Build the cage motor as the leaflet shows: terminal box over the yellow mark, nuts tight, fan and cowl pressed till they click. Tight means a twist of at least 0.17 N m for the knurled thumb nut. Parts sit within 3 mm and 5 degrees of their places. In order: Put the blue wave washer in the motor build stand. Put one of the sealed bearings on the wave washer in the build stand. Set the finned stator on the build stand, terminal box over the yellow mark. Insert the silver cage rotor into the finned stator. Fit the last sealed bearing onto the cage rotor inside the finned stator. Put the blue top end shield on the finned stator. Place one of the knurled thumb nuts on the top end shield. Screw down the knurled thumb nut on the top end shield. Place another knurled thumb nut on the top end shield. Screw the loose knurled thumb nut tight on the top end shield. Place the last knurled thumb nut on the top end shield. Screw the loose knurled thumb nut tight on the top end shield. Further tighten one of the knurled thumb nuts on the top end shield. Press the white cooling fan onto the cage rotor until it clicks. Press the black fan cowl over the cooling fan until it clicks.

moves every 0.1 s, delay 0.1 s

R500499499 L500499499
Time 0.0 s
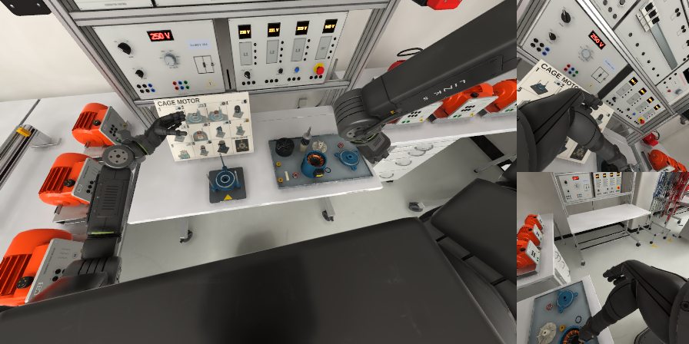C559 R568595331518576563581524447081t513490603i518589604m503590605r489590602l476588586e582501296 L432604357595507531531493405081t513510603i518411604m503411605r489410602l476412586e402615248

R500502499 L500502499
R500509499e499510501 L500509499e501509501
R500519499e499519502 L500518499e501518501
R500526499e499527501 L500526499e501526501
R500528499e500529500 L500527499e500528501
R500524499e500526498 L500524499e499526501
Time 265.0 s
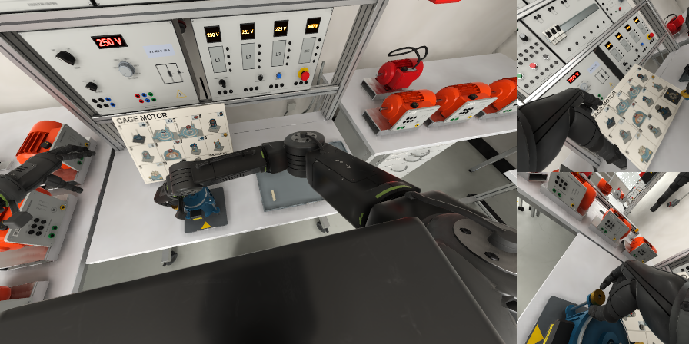C560 R432637297499600500400499508018t513519605i513561605m505537562r492534555l482533550e529587312 L388597306510591541479542412081t513510603i518411604m503410605r489410602l476412586e390592200

Rt500505500i500496500
Rt500500499i500496500
Ri500496500
Rt500499500i500496500
Rt500507499i500494499
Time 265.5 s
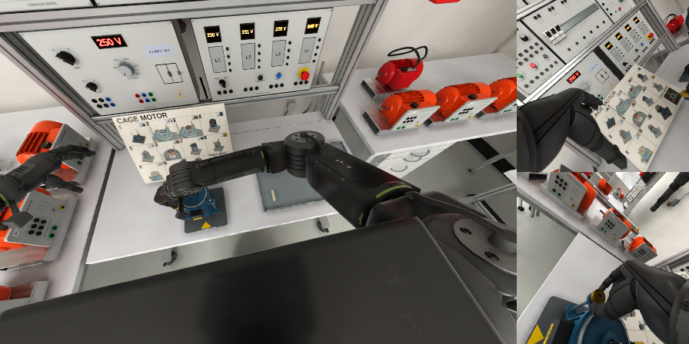C560 R432637297499600500400499508012t513521604i513556606m505537562r492534555l482533550e529587312 L388597306510591541479542412081t513510603i518411604m503410605r489410602l476412586e390592200

Rt502523493i503480492m500500498r500500498l501500499
Rt504536483i506468482m500500497l501500498
Rt505539479i507464478r500500497
Rt505539479i507464478m500500497l500500498
Rr500500498l500500498
Rm500500497r500500498
Rr500500498l500500498
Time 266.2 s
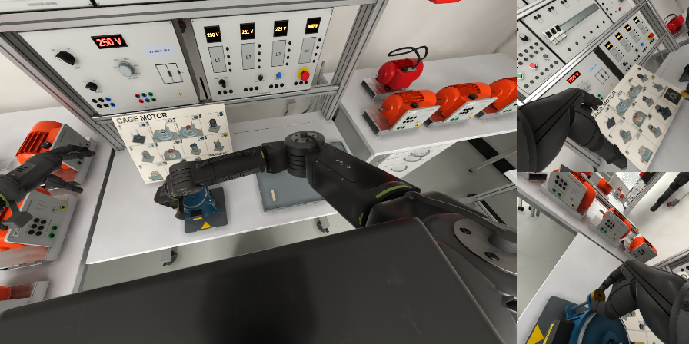C560 R432637297500600500400499508008t513525604i513554605m505537557r492534551l482533546e529587312 L388597306510591541479542412081t513510603i518411604m503410605r489410602l476412586e390592200

hold
Rm500500498r499500498l500501498
R501499499500502500500
R501499499500505500500m500500498r500500498l500501498
R501499499500509500500
R501499499500511500500m500501498r500501498l500501499
R501499499500511500500
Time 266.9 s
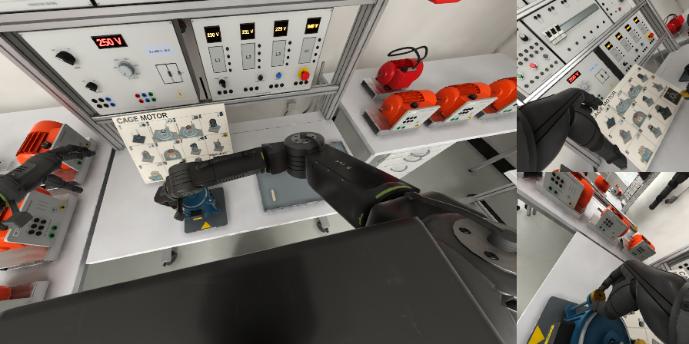C560 R432637297500600500401500514008t512525604i513554605m505537554r492534548l482534543e529588311 L388597306510591541479542412081t513510603i518411604m503410605r489410602l476412586e390592200

R501499500500510500500
R501499500500508500500
R501499500500507500500
R501499500501506500500t509538478r500501500
R501499500501506500500
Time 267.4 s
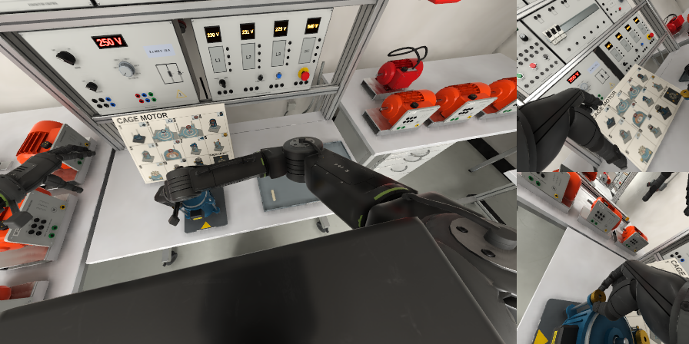C560 R432637297500600500403500526008t509525604i514554605m505538553r492535547l482535543e528590310 L388597306510591541479542412081t513510603i518411604m503410605r489410602l476412586e390592200

R501499500500506500500
R501499500500507500500
R501499500500507500500
R501499500500507500500t511538478
R501499500500506500500
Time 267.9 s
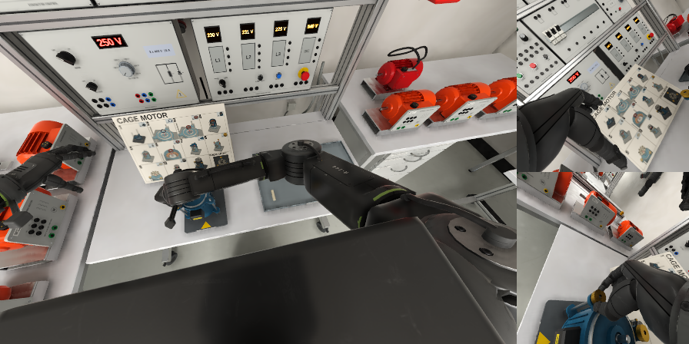C560 R432637297500600500406500534008t508525604i514554605m505538553r492536547l482535543e528592309 L388597306510591541479542412081t513510603i518411604m503410605r489410602l476412586e390592200

hold
R501499500501503500500
R501499500501503500500t513538478
hold
R501499500500503500500
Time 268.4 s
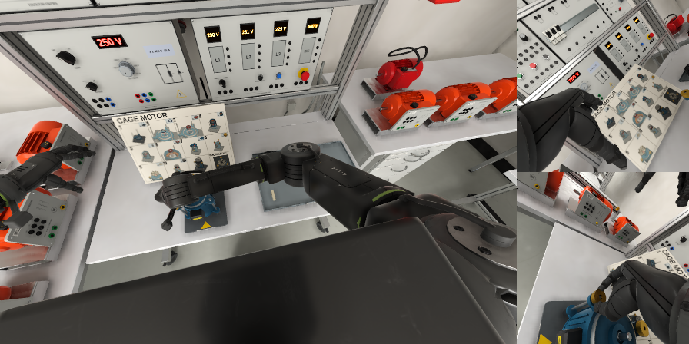C560 R432637297500600501408500539008t508525604i515554605m505538553r492536547l482535543e527592308 L388597306510591541479542412081t513510603i518411604m503410605r489410602l476412586e390592200

R501499499500500500500t514539478i506465479
hold
hold
Rt516539477
hold
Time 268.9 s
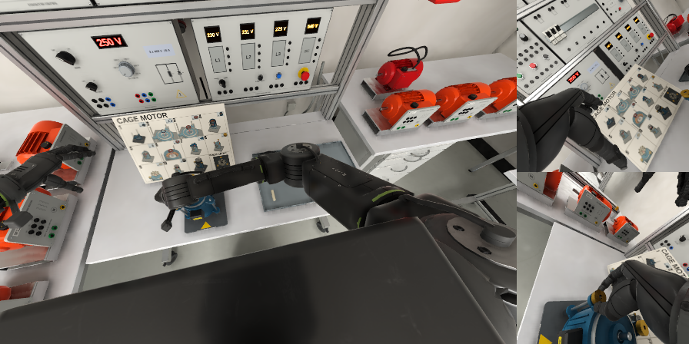C560 R432637297500600500408500539008t508525604i514554605m505538553r492536547l482535543e527592308 L388597306510591541479542412081t513510603i518411604m503410605r489410602l476412586e390592200

hold
R501499500500502500500
R501499500500505500500
R501499499500506500500
hold
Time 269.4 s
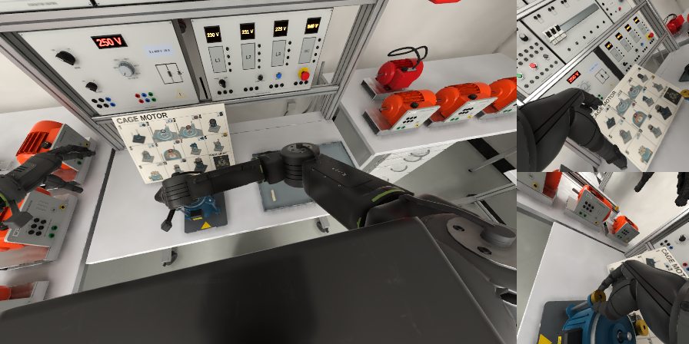C560 R432637297500600500409500541009t510525604i514554605m505538553r492536547l482535543e527593308 L388597306510591541479542412081t513510603i518411604m503410605r489410602l476412586e390592200

hold
hold
hold
R501499499500504500500
R501499499500506500500t513539476i507466480
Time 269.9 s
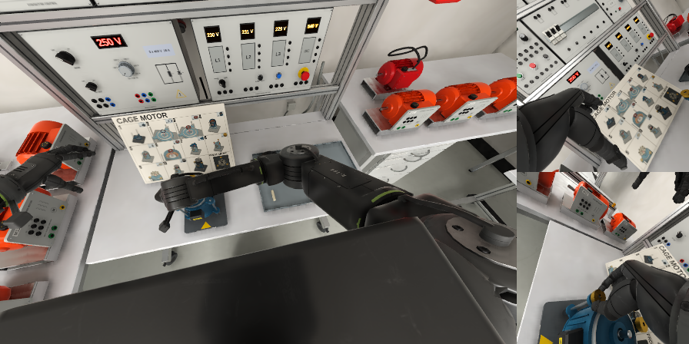C560 R432637297500600500410500544009t512525604i514554605m505538553r492536547l482535543e527593307 L388597306510591541479542412081t513510603i518411604m503410605r489410602l476412586e390592200

R501499499500506500500
hold
hold
hold
Rt495527484i508464478
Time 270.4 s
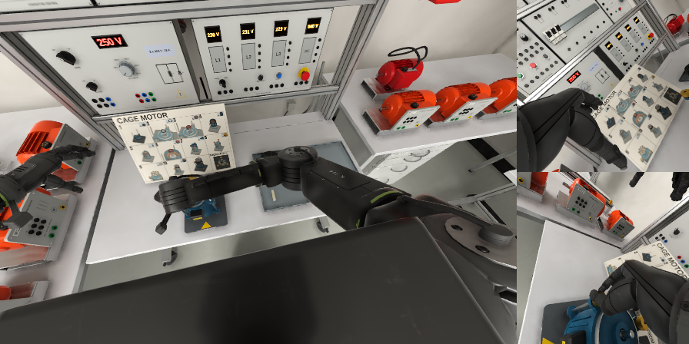C560 R431637298500600500412500548000t525556587i514548603m505538553r492536547l482535543e526594306 L387598306510591541480542412081t513510603i518411604m503410605r489410602l476412586e390592200

Rt493500504i507469480
Rt493497507i507470481
R508491496t494498504i507470480
R507487497t493499503
Ri508467478
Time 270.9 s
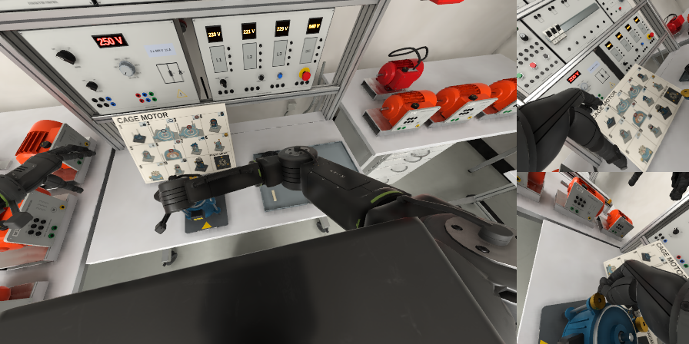C560 R431634296500600500413500549000t523559589i514547604m505538553r492536547l482535543e526591306 L387596305510591541479542412081t513510603i518411604m503410605r489410602l476412586e390590199

Ri507469479
Rt492497503i505479486m500501499r500501499l500501499
Rt491492506i501490494m500500498r500501498
Rt489471515i496513505m500499510r500498508l501498507
Rt490473515i496511505l501497508
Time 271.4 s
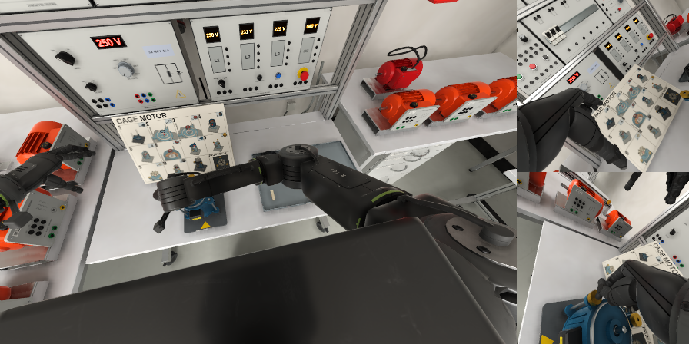C560 R432634297500600500413500549000t524554592i515540601m505537553r492536547l482535543e525593307 L387597306510591541479542412081t513510603i518411604m503410605r489410602l476412586e389592200

Rt490475514i496509503m500499509r500498508
Rt492486506
Rt497499502
Rt498504500i498501500
Ri498502500
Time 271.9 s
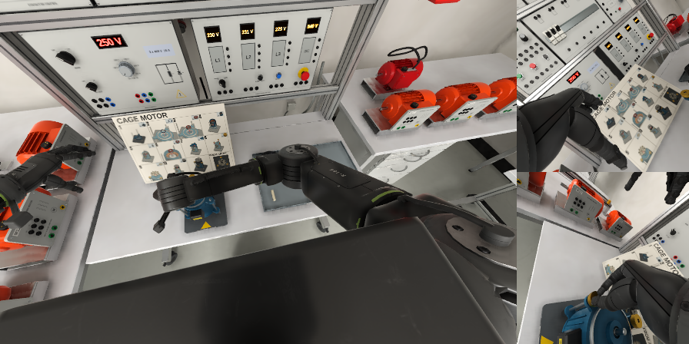C560 R432634297500600500413500549000t515532606i513549604m505536562r492534555l482533550e526593307 L388597306510591541479542412081t513510603i518411604m503410605r489410602l476412586e390592200

R501491500t498491499i497507500
R501476500t498482498i497512500e496483510
R506459504501500501500t499480498i498514500e500464522
R514448511502500503500t500488499e509448532
R525445521503501505500e524450533
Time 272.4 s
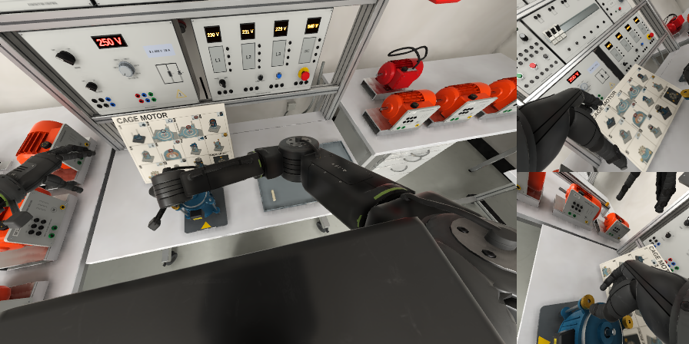C560 R434624299499600501413498549021t513516604i512563604m505536562r492534555l482533550e526584313 L388597306510591541479542412081t513510603i518411604m503410605r489410602l476412586e390592200

R534448529503501507500t500500501i499501500e538460529
R541452536504501508500t500501500i500499500
R545456539504501508500
R547459541505501508500
R548462542505501509500
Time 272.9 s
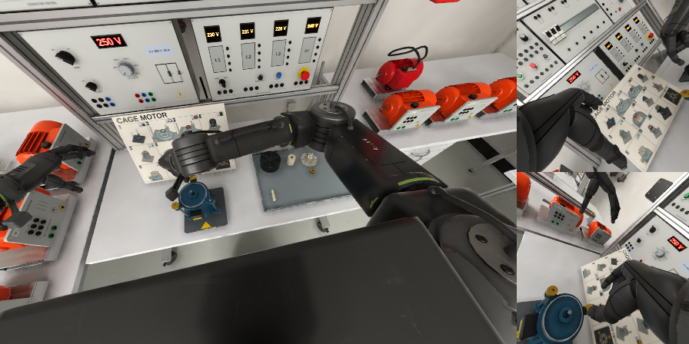C560 R448605312488599507414487550022t513516604i512564604m505536562r492534555l482533550e545572322 L388597306510591541479542412081t513510603i518411604m503410605r489410602l476412586e390592200

R549465542505501509500
R551468542505501508500i501499501e567482498
R554471541505501507500
R556473540505502507500
R558477539504502507500
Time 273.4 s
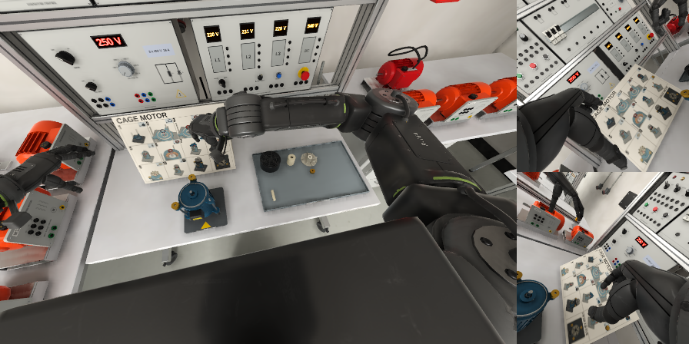C560 R468592330477596514417473549021t513516604i512563605m505536562r492534555l482533550e572565321 L388597306510591541479542412081t513510603i518411604m503410605r489410602l476412586e390592200

R560481537503502506500i500499500
R563486535502501504500
R565490533502501503500
R566497530e554485465
R567504527501502501500
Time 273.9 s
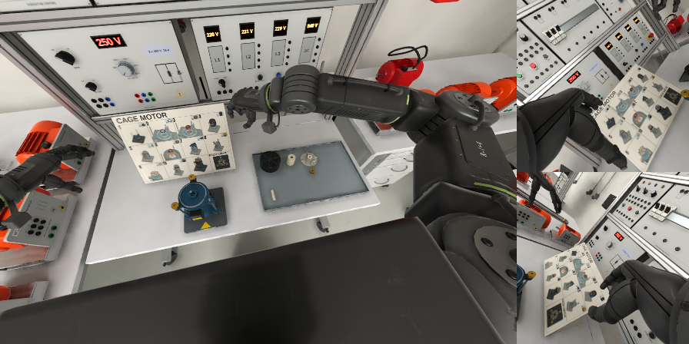C560 R492586344472594518420467550021t513516604i512563605m505536562r492534555l482533550e597561309 L388597306510591541479542412081t513510603i518411604m503410605r489410602l476412586e390592200

R566514523500502499500
R564524520499502498500
R561534516497502496500
R557541513497502495500
R553546509496501495500
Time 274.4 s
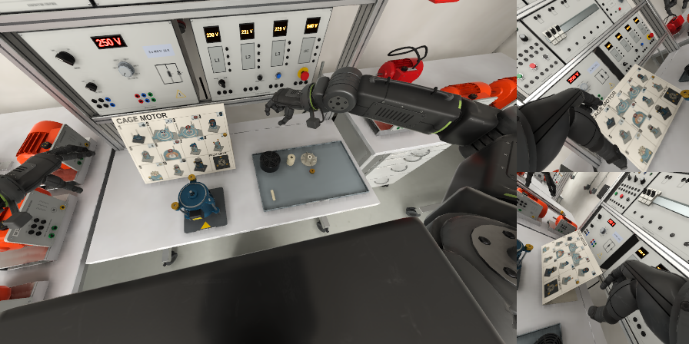C560 R517596352475595517420470552021t513516604i512563605m505536562r492534555l482533550e611559295 L388597306510591541479542412081t513510603i518411604m503410605r489410602l476412586e389592200

R550550506496501494500
R547554504496501494500
R545556503496501493500
R542558501496501493500
R541559500496501493500
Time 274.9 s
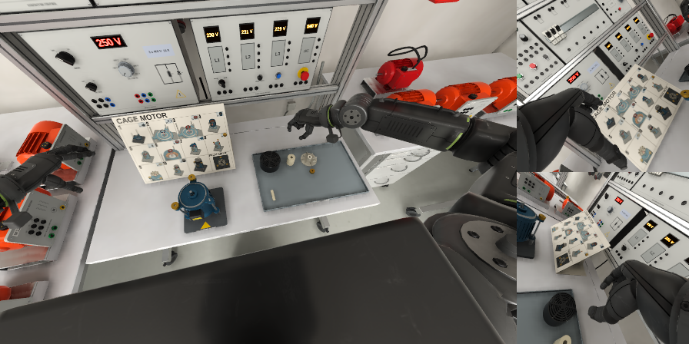C560 R536618354483598511419479554021t513516604i513563605m505536562r492534555l482533550e615561289 L388597306510591541479542412081t513510603i518411604m503410605r489410602l476412586e389592200

R539560499496501492500e499508499
R539560499495501492500
R538560499495501492500
R538561499495501493500
R536560499496501493500
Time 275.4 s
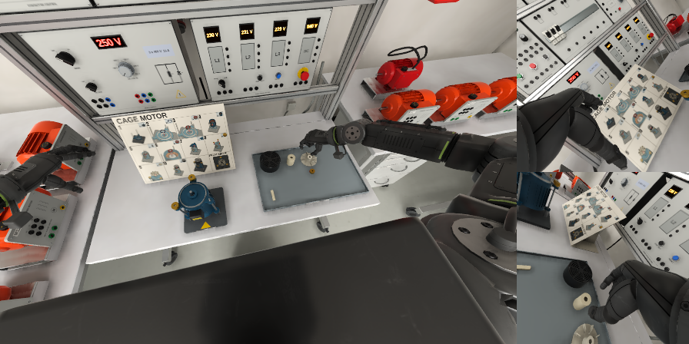C560 R552643354493600504418491556021t513516604i513563605m505536562r492534555l482533550e614566289 L388597306510591541479542412081t513510603i518411604m503410605r489410602l476412586e389592200

R533556499497501494500
R528550499497501494500
R522542499
R515531499499501497500
hold
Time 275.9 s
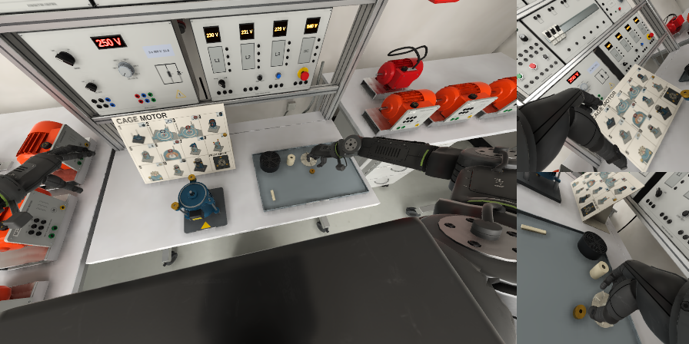C560 R563663354499600500418499557021t513516604i513563605m505536562r492534555l482533550e611575290 L388597306510591541479542412081t513510603i518411604m503410605r489410602l476412586e389592200

hold
R501502499500500499500
hold
hold
R501508499
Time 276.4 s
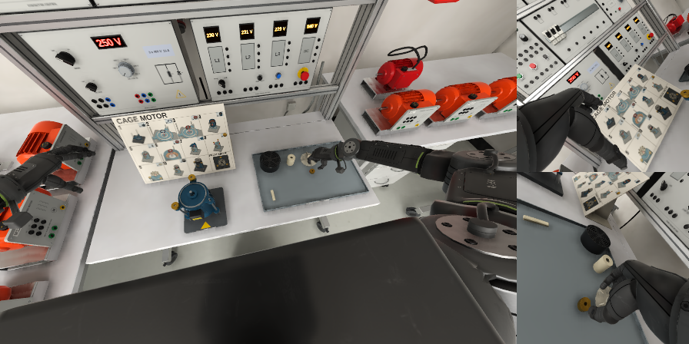C560 R564665354500600500418500558021t513516604i513563605m505536562r492534555l482533550e610576290 L388597306510591541479542412081t513510603i518411604m503410605r489410602l476412586e389592200

R502517498
R502524498
R501525499
R501522499
R500518499
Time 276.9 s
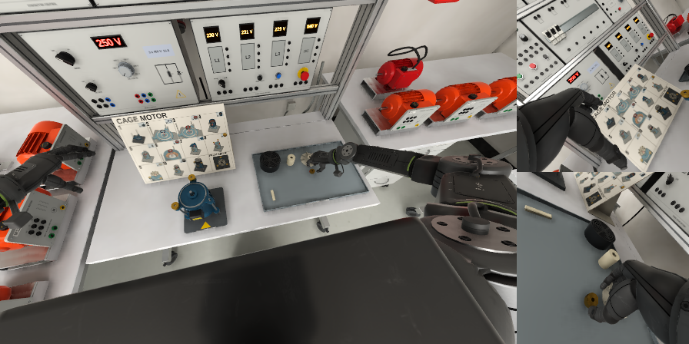C560 R564673354500600500418500557021t513516604i513563605m505536562r492534555l482533550e607582290 L388597306510591541479542412081t513510603i518411604m503410605r489410602l476412586e389592200

hold
R500505499
hold
hold
hold
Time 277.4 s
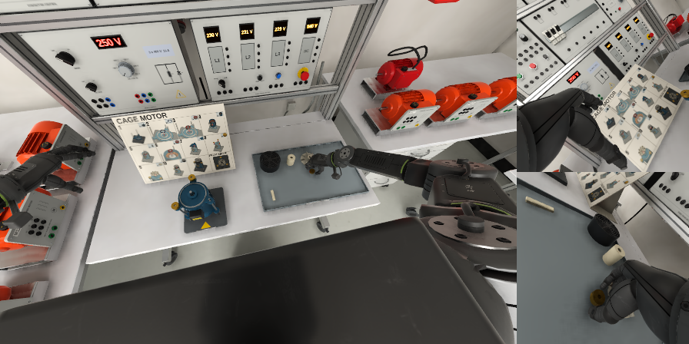C560 R564676354500600500418500558020t513516604i513562605m505536562r492534555l482533550e606584290 L388597306510591541479542412081t513510603i518411604m503410605r489410602l476412586e389592200

Rt499502500i500497500
Rt499504500i500495500
Rt500504500i500495500
Rt500504500i500495500
Rt500504500i500495500
Rt500504500i500495500
Rt500504500i500494500
Rt500503499i500496499
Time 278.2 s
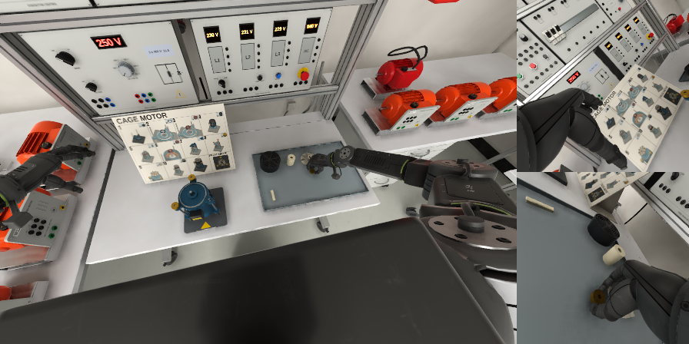C560 R564676354500600500418500558012t513522605i512555606m505536562r492534555l482533550e606584290 L388597306510591541479542412081t513510603i518411604m503410605r489410602l476412586e389592200

Rt501507498i502492497m500500498r500500498l500500498
Rt501509498i502491497m500500497
Rt501510498i502490498r500500497l501500498
Ri501491498m500500497l501500498
Rm500500497r500500498
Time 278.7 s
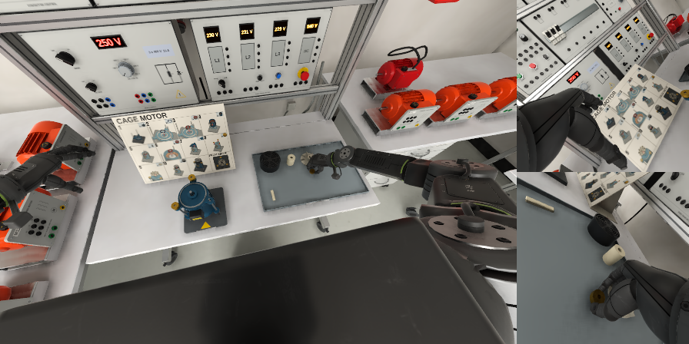C560 R564676354500600500418500558010t513522604i513554606m505536559r492534553l483533548e606584290 L388597306510591541479542412081t513510603i518411604m503410605r489410602l476412586e389592200

Rr500500498l500500498
hold
Rm500500497r500500498l500500498
hold
Rr500500498l500501498
Rm500501498r500501498
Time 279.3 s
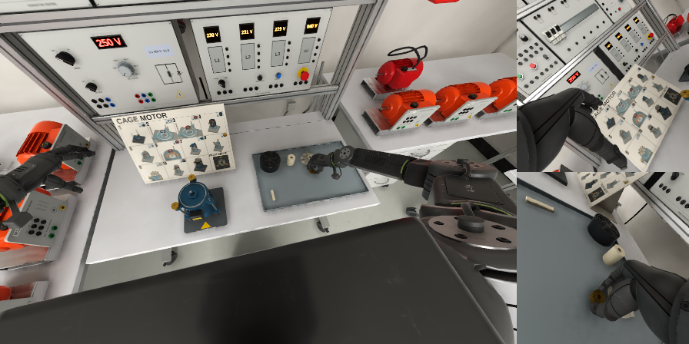C560 R564676354500600500418500558011t513522604i513554606m506537554r492533549l482533544e606584290 L388597306510591541479542412081t513510603i518411604m503410605r489410602l476412586e389592200

R500493499
R499481499e507485504
R491469495500496500500
R477460488500490500500r499501499l500501499
R462459481500484500500
R451462476500480500500
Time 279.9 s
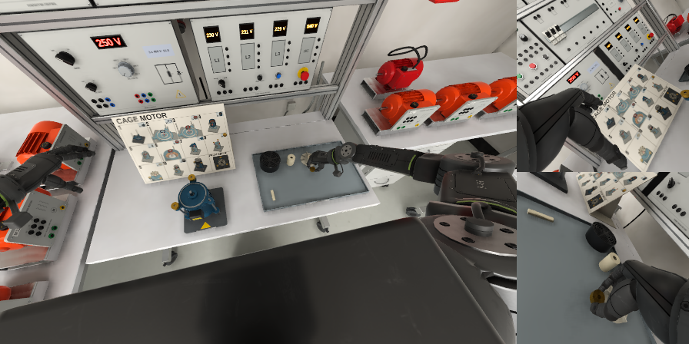C560 R560667352500600500415500553011t513522604i513554606m506538553r492535548l482534543e609576291 L388597306510591541479542412081t513510603i518411604m503410605r489410602l476412586e389592200

R445466473499477501500
R442470471499476501500
R441473470499475501500e490495515
R441474470500475500500
R441476470500475500500
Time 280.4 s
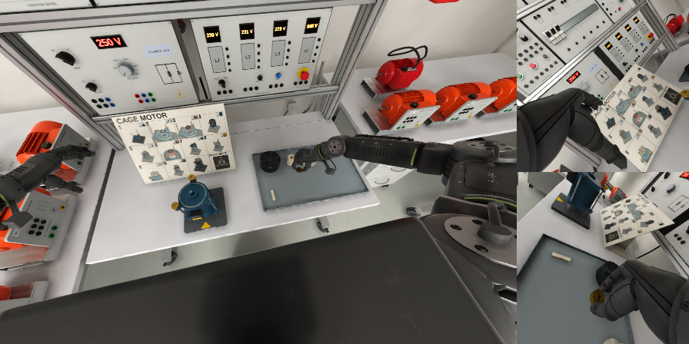C560 R538654341500600500403500524011t513522604i513554606m506538553r491535547l482535543e607572295 L388597306510591541479542412081t513510603i518411604m503410605r489410602l476412586e389592200

R441477470500475500500
R441478470499476500500
R441478470499476501500
R441478470500476501500e466502528
R442478471500475501500
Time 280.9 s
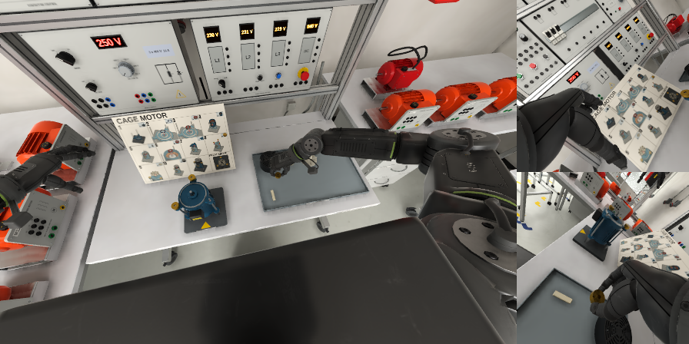C560 R514645330500600500400500490011t513522604i513554606m506538553r491535547l482535543e597574305 L388597306510591541479542412081t513510603i518411604m503410605r489410602l476412586e389592200

R442478471500475500500
R442479471500476500500
R442479470500476500500
R442479470500476501500
R442480470500476501500
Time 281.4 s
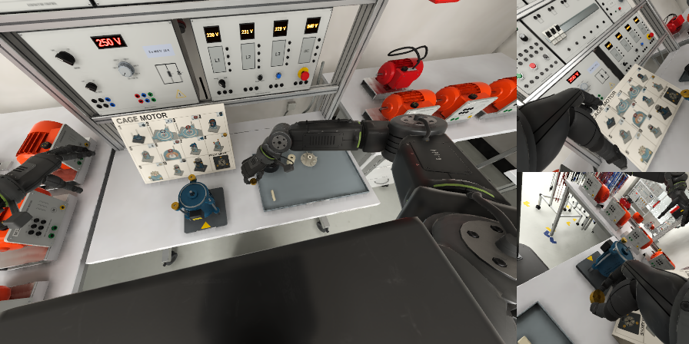C560 R491637318500600500410501457011t513522604i513554606m506538553r491535547l482535543e578575316 L388597306510591541479542412081t513510603i518411604m503410605r489410602l476412586e390592200

R442480470500476501500e436499518
R444482471500476500500e435497514
R447484472500477500500e436498509
R453488476500480500500t502510498r500501499e442499504
R461494479500484501500e451501500
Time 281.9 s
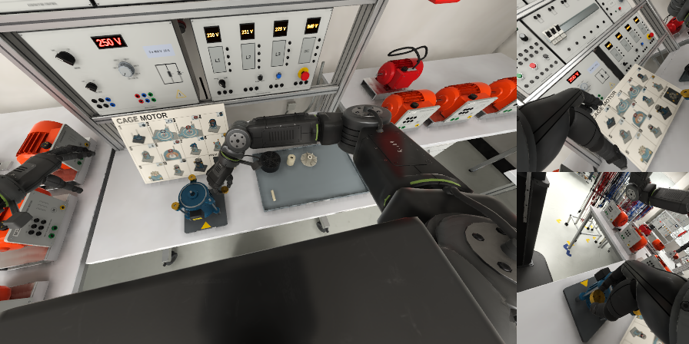C560 R468630307501600500429501430011t513522604i513554606m506538553r491535547l482535543e553575321 L388597306510591541479542412081t513510603i518411604m503410605r489410602l476412586e390592200

R473498485500488501500
R485499491
hold
hold
hold
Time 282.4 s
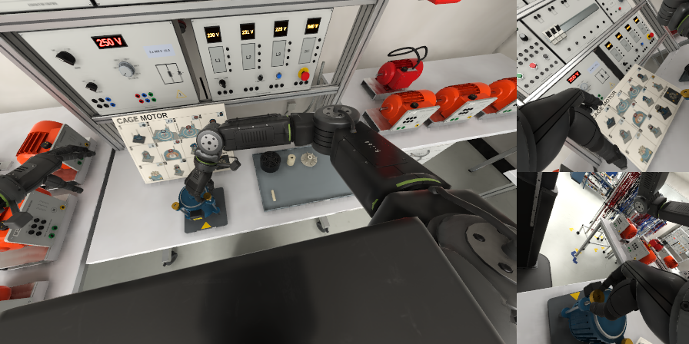C560 R459629303500600500438500421011t513522605i513554606m506538553r491536547l482535543e544575321 L388597306510591541479542412081t513510603i518411604m503410605r489410602l476412586e390592200

hold
R501500499
R501502499
R502504500
R502506500
R502506501
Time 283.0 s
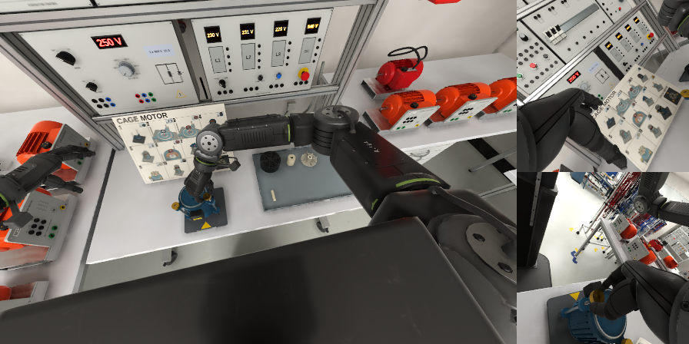C560 R459630303500600500438500421011t513522605i513554606m506538553r491536547l482535543e544576320 L388597306510591541479542412081t513510603i518411604m503410605r489410602l476412586e390592200

R501506500
R501506500
R501506499
R501506499
R501506499
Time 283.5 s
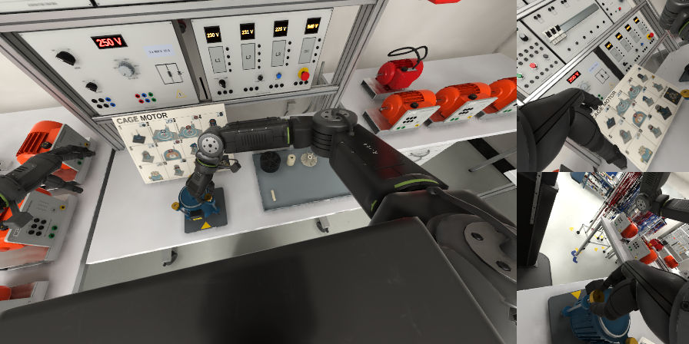C560 R459633303500600500438500421011t513522605i513554606m506538553r491536547l482535543e544578320 L388597306510591541479542412081t513510603i518411604m503410605r489410602l476412586e390592200

R501507499
R501507499
R501507499
R501506499
R501506499
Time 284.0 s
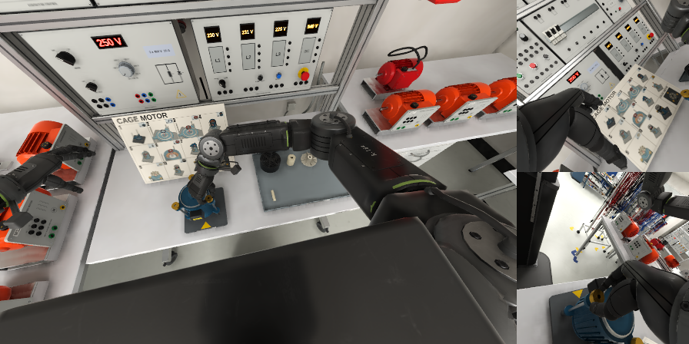C560 R459636303500600500438500421011t514522605i513554606m506538553r491536547l482535543e544579319 L388597306510591541479542412081t513510603i518411604m503410605r489410602l476412586e390592200

R501499499
Rt500510497
hold
hold
hold
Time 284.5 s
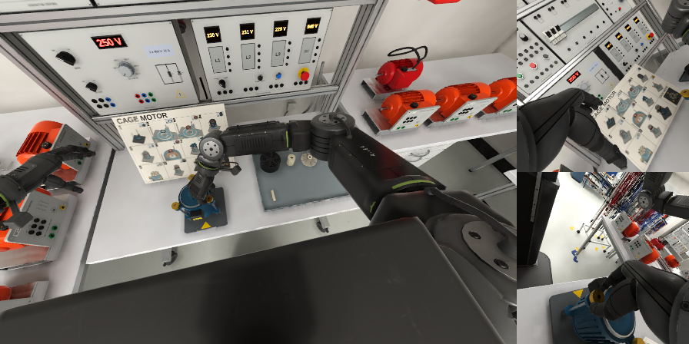C560 R459636303500600500438500421011t514522604i513553605m506538553r491536547l482535543e544579319 L388597306510591541479542412081t513510603i518411604m503410605r489410602l476412586e390592200

hold
Ri501490498
Rt500501499i500499499m500500501r500500501l500500501
Rt500495500i500505500m500500502r500499502
Rt498496500i503504500m500500503l500499502
Rt492498500i508502500r500499502
R502499499t487503500i512497500m500500502l501499502
Rt486506500i512494500
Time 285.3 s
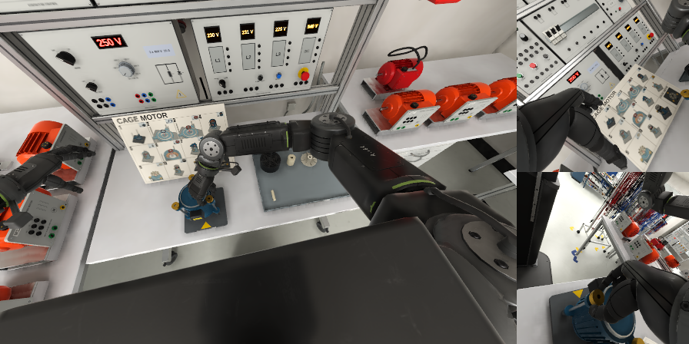C560 R459636303500600500438500421017t509518604i518557606m506537556r491535549l482534545e544579319 L388597306510591541479542412081t513510603i518411604m503410605r489410602l476412586e390592200

Rt493507500i507493500m500500502r500500501
Rt501509500i500492499l500500501
Rt507511499i495489497r500500501
Rt508511499i493489497
Rt508506500i494492498r500500501
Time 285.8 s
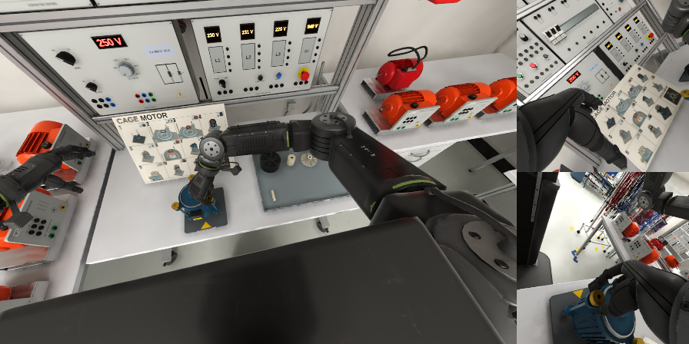C560 R459636303500600500438500421003t502527604i526548605m506537558r492534551l482534546e544579319 L388597306510591541479542412081t513510603i518411604m503410605r489410602l476412586e390592200

Rt508506499
Rt509506499i494493497
R501500500t510506498i494493496m500500501
Rt511507498i493493496
Rt511508497i494492496l501500501
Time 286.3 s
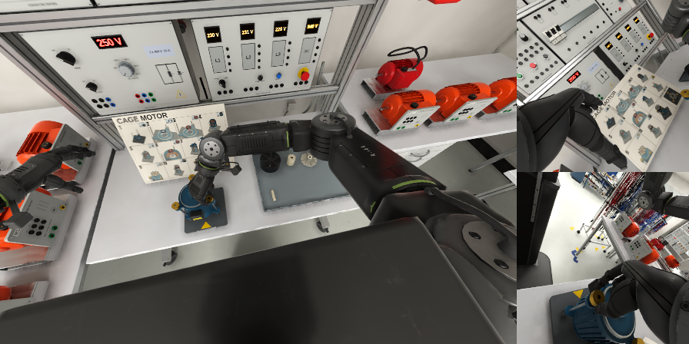C560 R459636303500600500438500421008t506524605i520552606m506537559r492534551l482534547e544579319 L388597306510591541479542412081t513510603i518411604m503410605r489410602l476412586e390592200

Rt510509497i494491497
Rt509510497
hold
Rt502498500i498501500
Rt501495500i499504500
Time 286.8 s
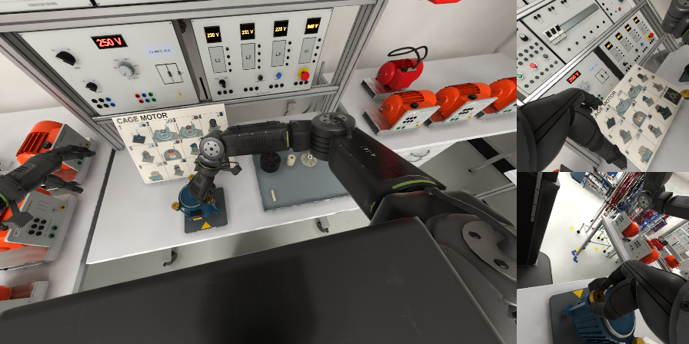C560 R459636303500600500438500421011t515522604i513554606m506537559r492535552l482534547e544579319 L388597306510591541479542412081t513510603i518411604m503410605r489410602l476412586e390592200

Rt500495500i500504500
Rt494497500i505502500
Rt488501500i511499500
Rt485505500i514495500
Rt489507500i510493500
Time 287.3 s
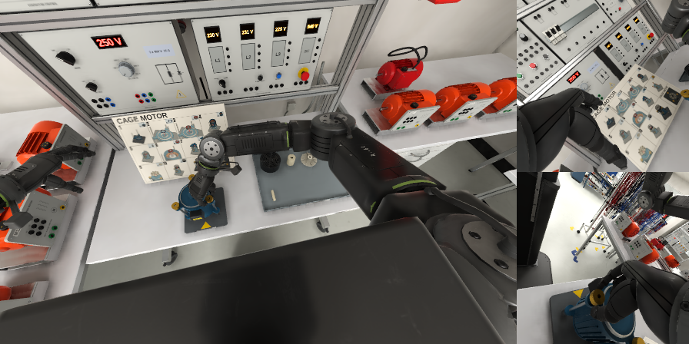C560 R459636303500600500438500421015t504519605i523556606m506538559r492535552l482534547e544579319 L388597306510591541479542412081t513510603i518411604m503410605r489410602l476412586e390592200

Rt497509500i504492499
Rt505511499i497490498
Rt508511499i494489497
Rt509506500
Rt508505499i494492497
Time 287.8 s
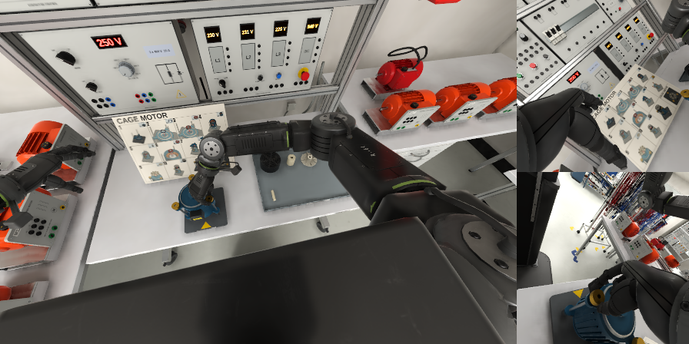C560 R459636303500600500438500421003t502527605i526548606m506538559r492535552l482534547e544579319 L388597306510591541479542412081t513510603i518411604m503410605r489410602l476412586e390592200

Rt509505499i494493497
Rt509506498i493493496
Rt510506498i493493497
Rt510507498i493492497
Rt510509498
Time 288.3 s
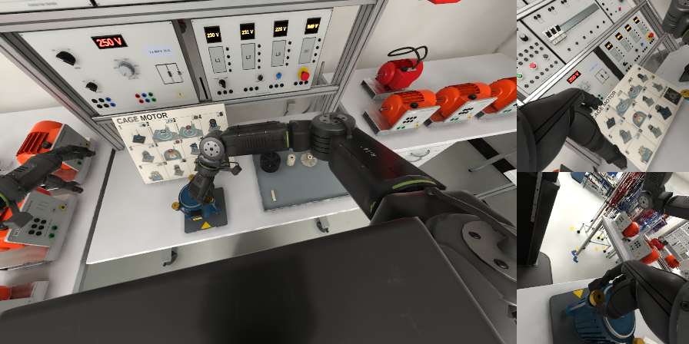C560 R459636303500600500438500421009t508523605i519553606m506538559r492535552l482534547e544579319 L388597306510591541479542412081t513510603i518411604m503410605r489410602l476412586e390592200

Rt509510497i496490496
Rt508511497i498489497
Rt504499500i497500500
Rt502496500i498503500
Rt501495499i499504499
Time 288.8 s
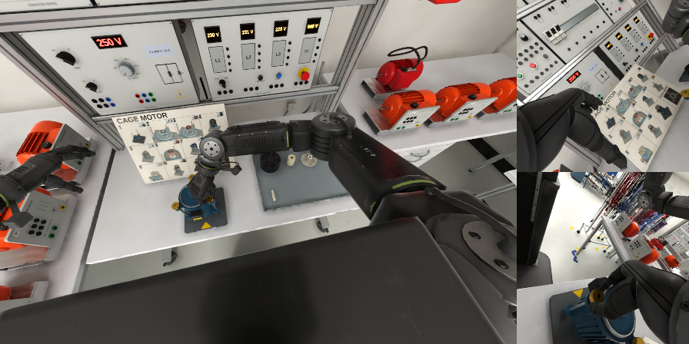C560 R459636303500600500438500421013t514521605i512555606m506538559r492535552l482534547e544579319 L388597306510591541479542412081t513510603i518411604m503410605r489410602l476412586e390592200

Rt497497499i503503499
R501500499t490499500i509500500
Rt486504500i514496500
Rt486507500i512494500
Rt493508500i506493500
